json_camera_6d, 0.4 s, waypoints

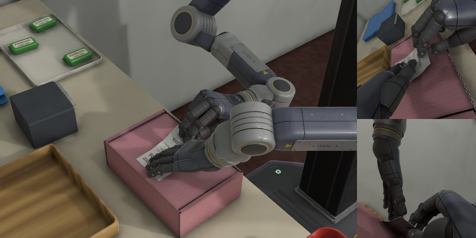R 19 36 1071, -79 62 1, -38 -47 -80, 0, tips 15 42 124, 24 53 125, 6 53 125, -10 43 56, -22 42 51. L 42 127 1010, 6 77 64, 81 34 -48, 29, tips 55 -104 74, 27 -143 97, 4 -153 102, -18 -145 97, -40 -123 85. Base. Camera 846, 0 -74 -67
{"right": {"position": [0.019, 0.036, 1.071], "rotation": [0.492, 0.631, -0.599, -0.375, -0.467, -0.801], "gripper": 0.000, "thumb": [0.015, 0.042, 0.124], "index": [0.024, 0.053, 0.125], "middle": [0.006, 0.053, 0.125], "ring": [-0.010, 0.043, 0.056], "little": [-0.022, 0.042, 0.051]}, "left": {"position": [0.042, 0.127, 1.010], "rotation": [0.590, -0.542, 0.598, 0.805, 0.344, -0.483], "gripper": 0.029, "thumb": [0.055, -0.104, 0.074], "index": [0.027, -0.143, 0.097], "middle": [0.004, -0.153, 0.102], "ring": [-0.018, -0.145, 0.097], "little": [-0.040, -0.123, 0.085]}, "base": [0.000, 0.000, 0.000]}

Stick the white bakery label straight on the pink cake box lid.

{"right": {"position": [0.020, 0.036, 1.071], "rotation": [0.492, 0.631, -0.599, -0.375, -0.468, -0.800], "gripper": 0.000, "thumb": [0.017, 0.051, 0.121], "index": [0.022, 0.048, 0.123], "middle": [0.006, 0.048, 0.122], "ring": [-0.011, 0.042, 0.056], "little": [-0.021, 0.041, 0.051]}, "left": {"position": [0.042, 0.136, 1.019], "rotation": [0.597, -0.540, 0.593, 0.800, 0.349, -0.488], "gripper": 0.030, "thumb": [0.056, -0.104, 0.075], "index": [0.027, -0.144, 0.097], "middle": [0.004, -0.153, 0.103], "ring": [-0.017, -0.145, 0.098], "little": [-0.040, -0.123, 0.085]}, "base": [0.000, 0.000, 0.000]}
